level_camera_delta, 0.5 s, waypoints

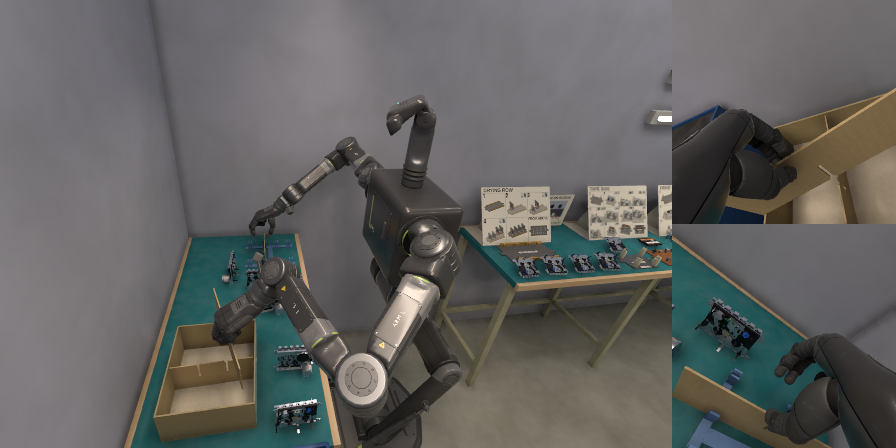R -257 771 1211, -15 99 -5, -97 -15 -19, 36, tips 14 21 124, 24 72 125, 7 72 126, -10 41 66, -21 39 60. L -216 681 589, -15 99 3, 85 11 51, 0, tips 16 -42 124, 24 -53 125, 6 -54 125, -10 -43 56, -22 -42 51. Base. Camera 1686, 4 50 87, 100 -8 0

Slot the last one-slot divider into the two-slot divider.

R499507504502500501499t500500500r500500500l500500500 L500520501487501499500t505460475i494521489m499521486r501501500l500500500 B500500500
